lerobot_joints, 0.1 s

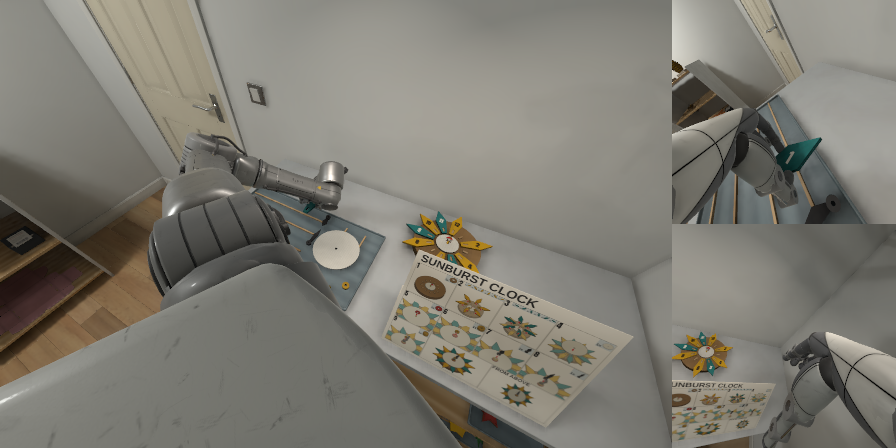R joints 117 48 -65 112 -90 98 -90, 451 2 1464, 0 0 -100, 100 0 0, 104, tips 9 -10 133, 25 112 135, 7 113 135, -11 113 131. L joints -2 75 -34 99 39 -87 146, 371 698 931, 4 3 -100, 45 -89 0, 18, tips 16 -27 122, 17 -74 123, 7 -48 69, -11 -45 62. Torso joints 924. Base. Head 59 50. Camera 96 69 1618, 33 55 -76, 85 -52 0
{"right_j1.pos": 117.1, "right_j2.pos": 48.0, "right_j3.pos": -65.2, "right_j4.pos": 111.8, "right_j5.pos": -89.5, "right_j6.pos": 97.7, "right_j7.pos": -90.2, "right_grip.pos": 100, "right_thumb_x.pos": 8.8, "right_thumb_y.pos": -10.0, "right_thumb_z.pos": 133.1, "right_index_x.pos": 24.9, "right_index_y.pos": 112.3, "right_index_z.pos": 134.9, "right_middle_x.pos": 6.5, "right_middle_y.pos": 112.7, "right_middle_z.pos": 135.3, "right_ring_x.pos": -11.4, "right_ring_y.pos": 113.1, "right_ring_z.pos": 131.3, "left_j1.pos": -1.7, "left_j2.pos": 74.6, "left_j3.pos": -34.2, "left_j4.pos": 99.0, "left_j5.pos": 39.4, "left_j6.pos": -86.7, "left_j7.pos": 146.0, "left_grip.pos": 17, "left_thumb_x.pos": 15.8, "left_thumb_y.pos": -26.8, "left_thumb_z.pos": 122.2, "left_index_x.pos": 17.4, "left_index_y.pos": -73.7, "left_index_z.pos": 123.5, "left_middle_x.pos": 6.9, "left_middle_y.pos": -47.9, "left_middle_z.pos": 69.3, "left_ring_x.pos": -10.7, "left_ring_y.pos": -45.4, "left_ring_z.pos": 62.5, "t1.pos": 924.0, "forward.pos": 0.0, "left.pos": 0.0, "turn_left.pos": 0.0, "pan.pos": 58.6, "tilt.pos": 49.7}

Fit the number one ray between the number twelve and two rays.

{"right_j1.pos": 117.1, "right_j2.pos": 48.0, "right_j3.pos": -65.2, "right_j4.pos": 112.0, "right_j5.pos": -89.5, "right_j6.pos": 97.7, "right_j7.pos": -90.2, "right_grip.pos": 100, "right_thumb_x.pos": 8.8, "right_thumb_y.pos": -9.9, "right_thumb_z.pos": 133.1, "right_index_x.pos": 24.9, "right_index_y.pos": 112.2, "right_index_z.pos": 134.9, "right_middle_x.pos": 6.5, "right_middle_y.pos": 112.7, "right_middle_z.pos": 135.4, "right_ring_x.pos": -11.4, "right_ring_y.pos": 113.0, "right_ring_z.pos": 131.4, "left_j1.pos": -1.4, "left_j2.pos": 73.7, "left_j3.pos": -34.7, "left_j4.pos": 98.2, "left_j5.pos": 38.4, "left_j6.pos": -86.3, "left_j7.pos": 146.1, "left_grip.pos": 3, "left_thumb_x.pos": 15.8, "left_thumb_y.pos": -31.8, "left_thumb_z.pos": 121.2, "left_index_x.pos": 17.7, "left_index_y.pos": -68.9, "left_index_z.pos": 122.2, "left_middle_x.pos": 6.9, "left_middle_y.pos": -47.4, "left_middle_z.pos": 69.7, "left_ring_x.pos": -10.7, "left_ring_y.pos": -45.0, "left_ring_z.pos": 62.7, "t1.pos": 924.2, "forward.pos": 0.0, "left.pos": 0.0, "turn_left.pos": 0.0, "pan.pos": 58.5, "tilt.pos": 49.7}
